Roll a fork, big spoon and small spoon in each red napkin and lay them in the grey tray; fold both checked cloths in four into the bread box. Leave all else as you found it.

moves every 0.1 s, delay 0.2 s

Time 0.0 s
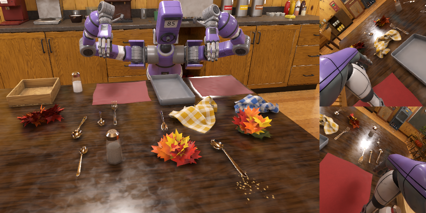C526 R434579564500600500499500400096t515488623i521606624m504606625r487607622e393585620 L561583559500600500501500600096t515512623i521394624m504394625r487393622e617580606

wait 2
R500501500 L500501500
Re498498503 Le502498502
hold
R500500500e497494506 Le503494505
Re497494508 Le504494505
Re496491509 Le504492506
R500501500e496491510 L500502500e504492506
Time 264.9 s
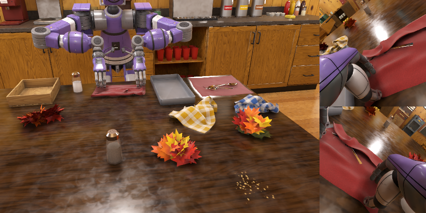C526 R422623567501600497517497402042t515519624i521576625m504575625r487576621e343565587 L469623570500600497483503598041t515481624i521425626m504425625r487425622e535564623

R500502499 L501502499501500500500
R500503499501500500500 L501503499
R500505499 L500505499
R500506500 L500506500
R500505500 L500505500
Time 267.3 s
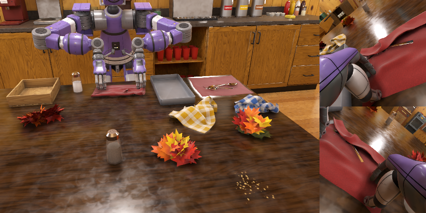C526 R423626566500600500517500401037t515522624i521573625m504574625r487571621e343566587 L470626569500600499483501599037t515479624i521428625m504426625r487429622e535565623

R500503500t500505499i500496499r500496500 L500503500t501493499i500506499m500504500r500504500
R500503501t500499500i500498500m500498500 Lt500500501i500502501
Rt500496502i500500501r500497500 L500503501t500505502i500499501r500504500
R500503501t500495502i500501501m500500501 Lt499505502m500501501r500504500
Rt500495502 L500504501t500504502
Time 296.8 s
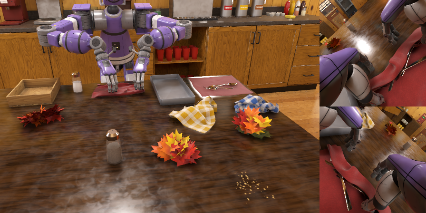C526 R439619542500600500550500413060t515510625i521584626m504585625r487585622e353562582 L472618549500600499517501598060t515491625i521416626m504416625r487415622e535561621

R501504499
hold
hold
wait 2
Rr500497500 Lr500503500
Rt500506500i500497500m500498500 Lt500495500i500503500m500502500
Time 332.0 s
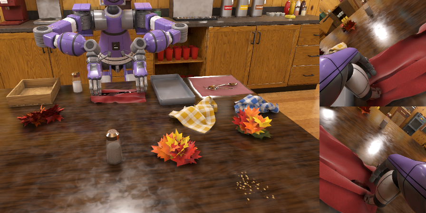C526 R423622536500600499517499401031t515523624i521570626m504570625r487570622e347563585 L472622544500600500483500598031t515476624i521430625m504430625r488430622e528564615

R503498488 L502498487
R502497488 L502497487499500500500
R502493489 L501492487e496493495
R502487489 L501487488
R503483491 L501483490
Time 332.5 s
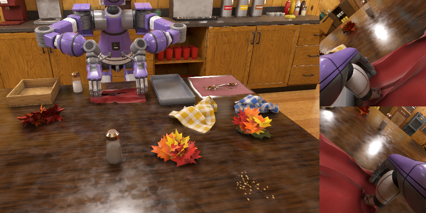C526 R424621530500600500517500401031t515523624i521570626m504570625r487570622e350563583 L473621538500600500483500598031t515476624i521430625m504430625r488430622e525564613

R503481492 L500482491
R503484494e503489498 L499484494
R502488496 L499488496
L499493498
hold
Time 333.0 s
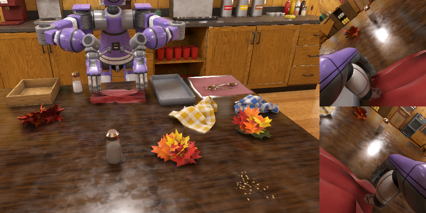C526 R425613526500600499517500401031t515523624i521570626m504570625r487570622e352559582 L473613533500600500483500598031t515476624i521430625m504430625r488430622e523560610

R500500500
hold
hold
hold
hold
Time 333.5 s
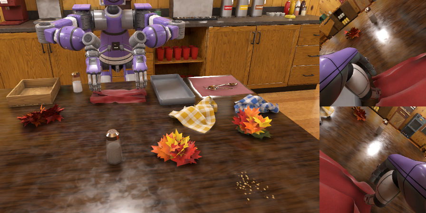C526 R425611525500600499517499401031t515523624i521570626m504570625r487570622e352558582 L473611532500600499483501598031t515476624i521430625m504430625r488430622e523559610

hold
hold
hold
hold
hold
hold
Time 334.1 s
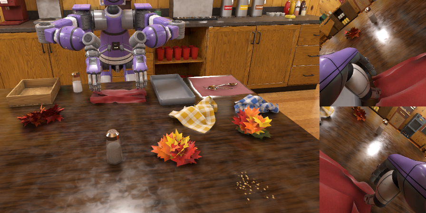C526 R425611525500600499517499401031t515523624i521570626m504570625r487570622e352558582 L473611532500600499483501598031t515476624i521430625m504430625r488430622e523559610

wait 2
R501502498 L500502496
R501504495 L500504491
R501507492 L500506486
R501508490 L499508482
R502509490 L499509481
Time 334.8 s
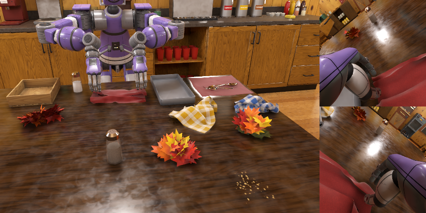C526 R426612524500600499517499401031t515523624i521570626m504570625r487570622e353559582 L473612531500600500483500598031t515476624i521430625m504430625r488430622e522559609

R502509490 L499509481
R502509490 L499509483
R502508492 L499508486
R501509496 L500508491
R500509499 L500508497
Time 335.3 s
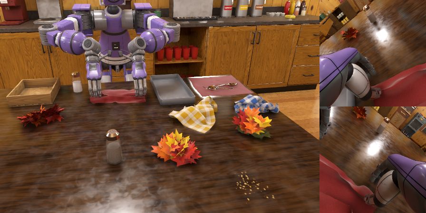C526 R426617519500600500517500401031t515523624i521570626m504570625r487570622e356561581 L472617521500600500483500598031t515476624i521430625m504430625r488430622e515562605

R500508500 L500509500e499500499
R500508501 L499509501
R500509501 L500508501
R500509501 L500508502
R500508501 L500508502
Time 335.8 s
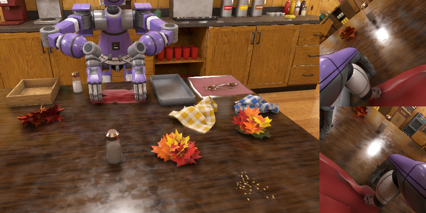C526 R427620518500600499517499401031t515523624i521570626m504570625r487570622e357564581 L472621519500600500483500598031t515476624i521430625m504430625r488430622e513563604

R499507501 L500509501
R499506501 L500507500
R500505500 L500505500
R500503500
hold
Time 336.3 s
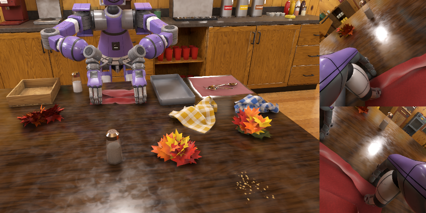C526 R427625519500600499517499401031t515523624i521570626m504570625r487570622e357566581 L472625520500600500483501598031t515476624i521430625m504430625r488430622e513566604

hold
hold
Lt500500501
hold
hold
Rt499501501
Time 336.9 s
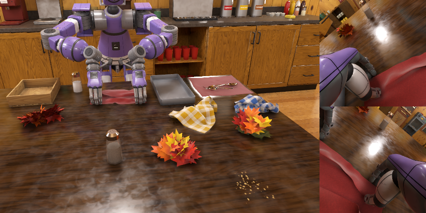C526 R427626519500600499517499401031t515524624i521570626m504570625r487570622e357566581 L472626520500600500483501598031t515476624i521430625m504430625r488430622e513566604

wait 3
Lt499501500
hold
Rt500500499
hold
Rt500499499
Lt500501499
hold
Rt499500500
hold
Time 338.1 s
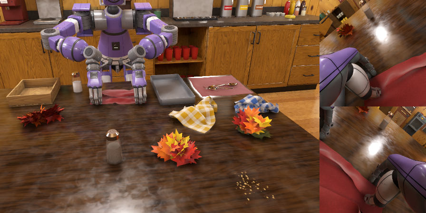C526 R427626519500600499517499401031t515524624i521569626m504570625r487570622e357566581 L472626520500600500483500598031t515476624i521430625m504430625r488430622e513566604

Ri500501500 Lm500501500r500502500
Lt500496500i500502500m500502500r500506500
Lt501491499i500505499m500503499
Lt501490498m500503499
Lt500494499r500502500
Rt500500501i501501500 Lt499504501i500499501m500500501r500502500
Lt499507502i500497501r500502500
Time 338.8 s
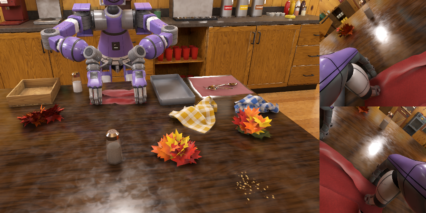C526 R427626519500600499517499401031t515524624i521570625m504570625r487570622e357566581 L472626520500600500483501598021t516469623i521434624m504433625r488435622e513566604

Lr500502500
Lt500503501i500499500m500501500r500502500
Ri499499500
Li500501500
Rt500499500
Lt500501500
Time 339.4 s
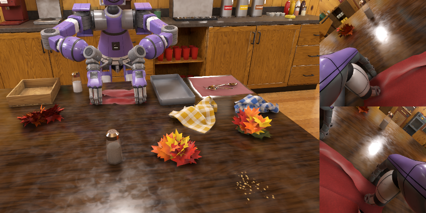C526 R427625519500600500517500401031t515524625i521570625m504570625r487570622e357566581 L472626520500600499483501598024t515472624i521433625m504434625r488439622e513566604

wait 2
R500502500 L500502500
R500503500 L500503500
hold
Rt500501500r500498500 L500504500
R500504500t500505499i500497500m500498500r500494500 Lr500499500
Rt501510498i500495499m500497499 Li500499500r500495500
Rt501516496i500491498m500495499 Lt500501501i500500501m500499500r500494500
Rt502517495i500491497m500495498r500498500
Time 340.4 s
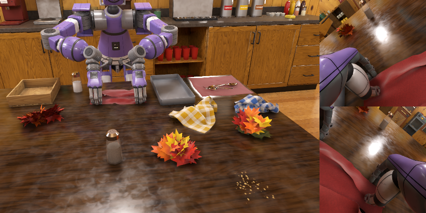C526 R427626519500600500517500401028t515525624i521568625m504569625r487566622e357566581 L472626520500600499483501598023t515472624i521433625m504434625r488438622e513566604

Rt501508498i500495499m500497499r500498500 L500505500t501498500i500501500m500501500r500503500
Rt500500501i500499500r500497500 L500505500t501493499i500504499m500504500r500506500
R500502499t499495502i500502501m500500501 Lt501495499i500503499r500506500
R500503499t499495502r500498500 L500504500t501497500i500501500m500502500
Rt499495502i500503502r500498500 Lr500502500
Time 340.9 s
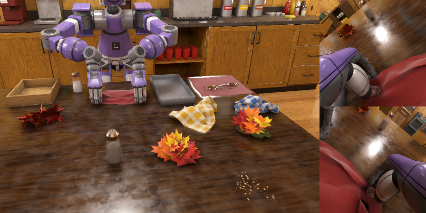C526 R426626519500600499517499401008t516539621i521560623m504564624r487562622e357566581 L472626520500600499483501599020t515470624i521436625m504436625r488438622e513566604

R500504500t499494502
Lr500502500
R500504500501500500500m500500501r500499500 L501504499m500501500
Rt499495502i500504501r500501500 Lt500501500m499500500r500499500
Rt499494502i500503501m500499501r500504500 Lr500496500
Rt499494502i501503501 Lt501496500i500502500m500501500r500501500
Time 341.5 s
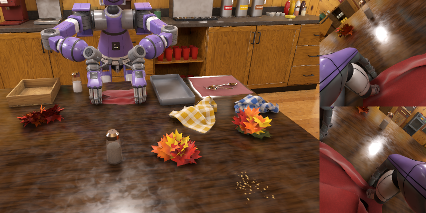C526 R427626519500600499517499401011t516536623i521560624m504564625r488559622e357566581 L472626520500600499483501599017t515469624i521436625m504437625r488441622e513566604

Rt499493502 Lt501492498i500504499m501502499r500502500
Rt499493502i501502501 Lt501491498i500505499
Rt500496501i500500501m500498500r500498500 Lt501490497i500505498m500503499r500502500
R500504501t500501500i499498500r500494500 L500504500t501489496i499506498m500504499r500501500
Rt501507498i499495498m500497499 Lt501491497
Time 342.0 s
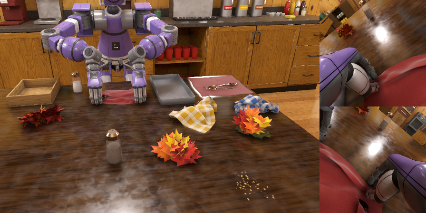C526 R427626519500600499517499401013t515534624i521562625m504563625r487563622e357566581 L472626520500600499483501599008t516462622i521440624m504439624r488442622e513566604

Rt500498501i500499500m500499500r500501500 Lt500495499
L501504501t500497499r500501500
Rt499493502m500501501 Lt500499500i500502500
L501505500t500501501i500501501m500500501
Rt499493501i500502500m500501500 Lt500503502i501500501r500501500
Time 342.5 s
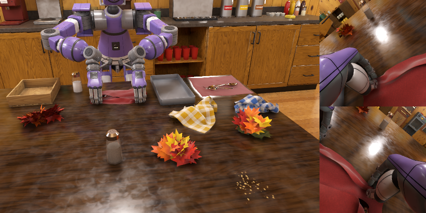C526 R427626519500600499517499401009t515536624i521560625m504561625r487562622e357566581 L472626520500600499483501599000t516457621i520442623m504442624r488443622e513566604

Rt500497501i500501500m500499500r500497499 Lt500501501i500500501
Ri500500501r500498499 Lt500498500i500501500m500501500r500502500
Rt500501500i500498500r500494500 L500505501t500505502i500498501m500499501r500502500
Rt501507498i500495499m500498499r500495500 Lr500502500
Rt501512496i500492497m500496498r500495500 Lt500504501i500499501m500500501
Rt501515495i499491497m500495498 Lt500499500i500501500m500502500r500501500
Rt501513495i499492497 L500505501t500495498i500503499m500503499
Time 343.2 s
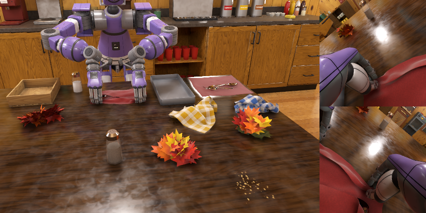C526 R427626519500600499517499401008t515536624i521559625m504560625r487557622e357566581 L472626520500600499483501598001t516459623i521443624m504443624r488446622e513566604

Rt501514495i499491497m500496499 Lt501488495i500507497m500504498r500501500
R499504500t502514494m500495498r500499500 L500504501t502485494i500509497m500504498
Rt502515494i500490496 L500504501
Rm500494498r500499500
Rr500499500 L500505500t502486494i499510497m500504499
Lr500501500
hold
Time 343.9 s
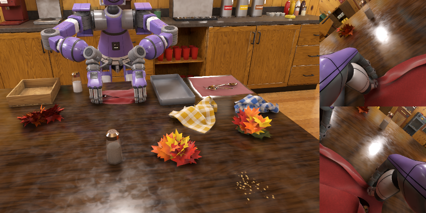C526 R427626519500600499517499401000t516542622i521556625m504558625r487553621e357566581 L472626520500600499483501598000t516457622i521444624m504445624r488447622e513566604

L500505501i499510496m500504498
Lt502485493r500501500
hold
Lt502485494
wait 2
R500502500 L500503501
R499500501 L500501502
R499497501 L500498502
R499494502t501515494i499489496 L500495503i500511496
R500492502r500499500 L500492503
R500491502 L500491502
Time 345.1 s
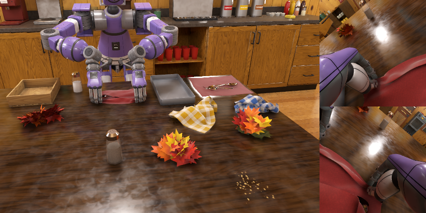C526 R426625519500600500517500401000t516543622i521556624m504557625r487553621e357566581 L472626520500600499483501598000t515457622i520444625m504446624r488449622e513566605

R500491501i499489496m500498499 L500491502501500500500
R499492501t502513494 L500491502
R499493501 L500493502
R500495501 L500495501
hold
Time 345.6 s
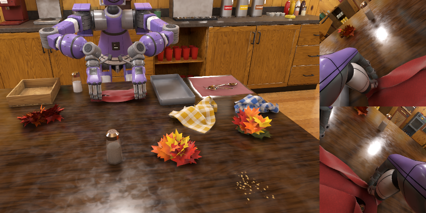C526 R426621520500600500517500401000t516544622i521556625m504553623r487552621e356564581 L472621522500600500483500599000t515457622i521444625m504446624r488449622e515564605

Rm501498499r500499500
hold
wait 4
R499499501 L500499501
R499497502 L500497502
R499494502 L500493503
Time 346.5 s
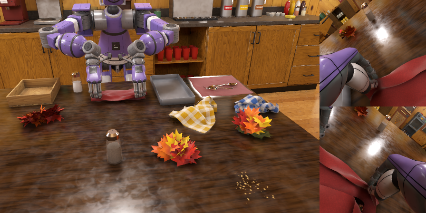C526 R426620520500600500517500401000t516544622i521556625m505553623r487551621e356564581 L472620522500600500483500598000t515457622i521444625m504446624r488449622e515563605

R499491503 L500490505
R499489504500499500500 L500488506
R499489505 L500486506499501500500
R498489505 L500486506
R498488505 L500487508500500500500e506491503
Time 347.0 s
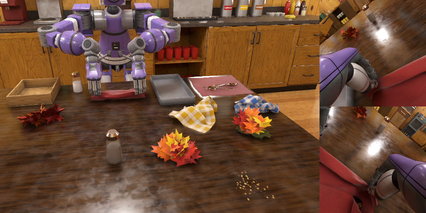C526 R426616522500600500517500402000t516544622i521556625m505553623r487551621e354562582 L472616524500600500483500598000t515457622i521444625m504446624r488449622e517562606

R498489506 L499489509
R498491508500500500500 L500490510
R498493510e493493502 L499491512
R499493511 L499491513
R498493511 L499492514
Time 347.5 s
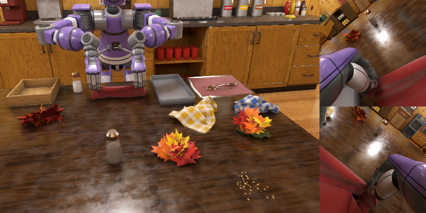C526 R425611525500600500518500402000t516544622i521556625m505553623r487551621e351560582 L472610528500600499483501599000t515457622i521444625m504446624r488449622e520558608

R498494510500500500500 L499493513
R498494510 L498493513
R498495511 L498494514
R498496512 L498496514
R499498512 L499498514
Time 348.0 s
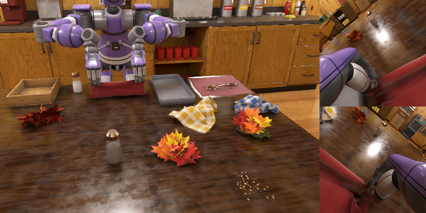C526 R424607531500600499518499402000t516544622i521556625m505553623r487551621e348558583 L471605535500600499483501599000t515457622i521444625m504446624r488449622e524557611

R499500513 L499501515e506497505
R498503514 L499503515
R498504514 L499504515
R499504514 L499504514
R499504514 L498505514
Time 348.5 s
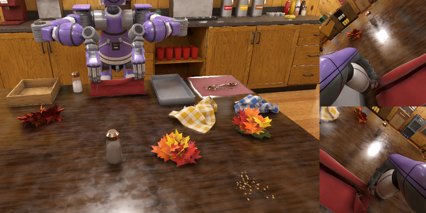C526 R423607537500600499518499402000t516544622i521556625m505553623r487551621e345558585 L470605543500600499483501599000t515457622i521444625m504446624r488449622e527556613

R498505513 L499506514
R498507512e496500502 L499508514
R499508512 L499509512
R499508511 L499510511
R499510511 L499511511
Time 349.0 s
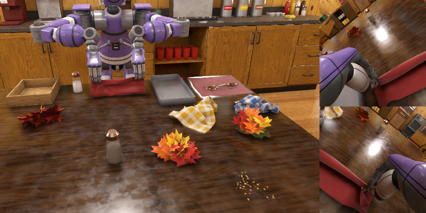C526 R422609545500600499518499402000t516544622i521556625m505553623r487551621e343559586 L470608551500600499483501599000t515457622i521444625m504446624r488449622e530558616

R499510510 L499512511
R499510510 L499512510
R499509509 L499511509
R499508507 L499509508
R500506505 L500506506
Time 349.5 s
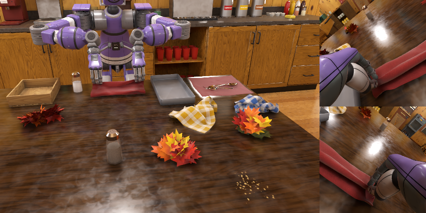C526 R422614550500600499518499402000t516544622i521556625m505553623r487551621e342561587 L469613556500600499483501599000t515457622i521444625m504446624r488449622e532561618

R500504504 L500504504
hold
hold
hold
hold
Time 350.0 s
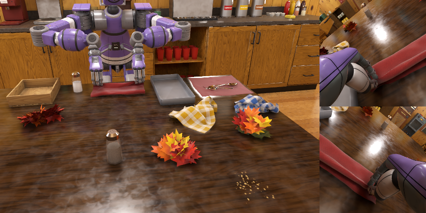C526 R422617553500600499518499402000t516544622i521556625m505553623r487551621e342563587 L469616559500600499483501599000t515457622i521444625m504446624r488449622e532563619

R500501502 L500501501
R499502504 L500502503e500497500
R499503506 L499503506
R499503508 L499503508
R499504509 L499504509
R499505510 L500505508
R499505509 L499505508
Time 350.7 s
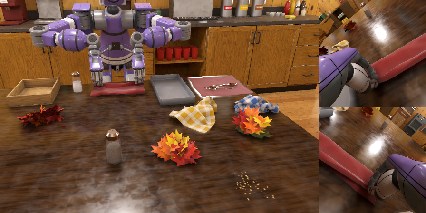C526 R421618555500600499518499402000t516544622i521556625m505553623r487551621e341564588 L469617561500600499483501599000t515457622i521444625m504446624r488449622e533562620

R499505508 L499505508
R500505508 L500506507
R500506508 L500507507
R500507508e500501500 L500507507
R499507508 L500507506
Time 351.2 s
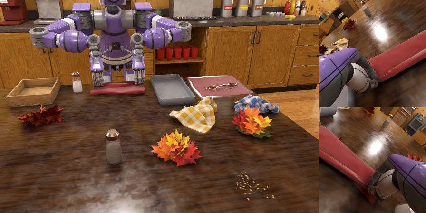C526 R421620560500600499518499402000t516544622i521556625m505553623r487551621e340566589 L469620565500600499483501599000t515457622i521444625m504446624r488449622e534564621

R499504506 L500505505
R499504504 L499504504
R500502502
hold
L500500500
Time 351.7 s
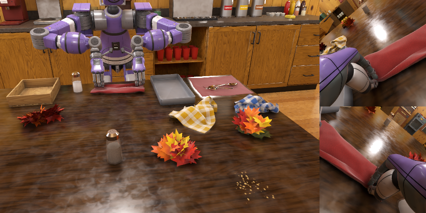C526 R421623563500600499518499402000t516544622i521556625m505553623r487551621e340567589 L469623568500600499483501599000t515457622i521444625m504446624r488449622e534566622

hold
hold
Rt501506497i500494497m500501500r500504500 Lt501492497i499506498m500501500r500496500
Rt500494501i500503500m499507501r500508500 Lt500505501i500498500m500494501r500492500
Rt499485503i500509501m499511502r500512500 Lt500514501i500492500m500489501r500488500
Rt500483503i500510501m500510502r500511500 Lt500515502i500491501m500489501r500489500
